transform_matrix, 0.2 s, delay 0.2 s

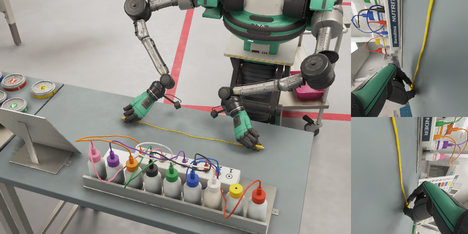R 403 -445 13, 3 -77 -64, 100 4 0, 3, tips 15 33 124, 16 57 126, 6 43 72, -10 40 64, -21 40 58. L 408 75 13, -1 77 -64, -100 -1 0, 2, tips 15 -34 124, 16 -58 126, 6 -44 72, -10 -41 64, -21 -39 57. Base. Camera 1526 182 1072, -72 -27 -64, -33 94 -3
right matrix: -0.023 0.999 0.027 0.403 0.635 0.036 -0.772 -0.445 -0.772 -0.001 -0.635 0.013; gripper: 0.003; thumb: 0.015 0.033 0.124; index: 0.016 0.057 0.126; middle: 0.006 0.043 0.072; ring: -0.010 0.040 0.064; little: -0.021 0.040 0.058
left matrix: 0.012 -1.000 -0.008 0.408 -0.643 -0.014 0.765 0.075 -0.765 -0.004 -0.644 0.013; gripper: 0.002; thumb: 0.015 -0.034 0.124; index: 0.016 -0.058 0.126; middle: 0.006 -0.044 0.072; ring: -0.010 -0.041 0.064; little: -0.021 -0.039 0.057
base: 0.000 0.000 0.000

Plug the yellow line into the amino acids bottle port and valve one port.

right matrix: -0.023 0.999 0.028 0.404 0.635 0.036 -0.772 -0.439 -0.772 0.000 -0.635 0.044; gripper: 0.000; thumb: 0.016 0.039 0.122; index: 0.017 0.051 0.123; middle: 0.006 0.043 0.067; ring: -0.010 0.040 0.059; little: -0.021 0.039 0.055
left matrix: 0.012 -1.000 -0.009 0.407 -0.644 -0.014 0.765 0.069 -0.765 -0.003 -0.644 0.044; gripper: 0.000; thumb: 0.015 -0.041 0.122; index: 0.017 -0.049 0.123; middle: 0.006 -0.044 0.067; ring: -0.010 -0.041 0.060; little: -0.020 -0.039 0.054
